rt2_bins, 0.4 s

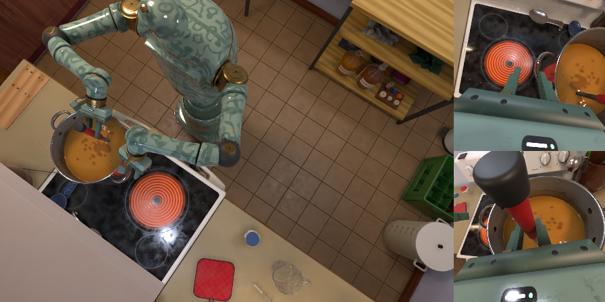R 530 -69 311, 78 20 -59, 25 -97 0, 25. L 559 141 300, 57 -3 -82, -4 -100 1, 36. Base. Camera 422 476 1338, -13 -9 -99, -59 81 1

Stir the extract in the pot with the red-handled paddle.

0 189 153 128 128 128 128 255 128 128 128 128 128 128 171 128 128 128
